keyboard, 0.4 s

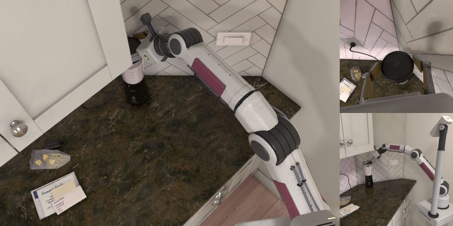R -167 981 742, -67 62 42, 53 0 85, 101. Camera 1291, -3 89 46, 100 3 0

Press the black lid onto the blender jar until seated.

> z20
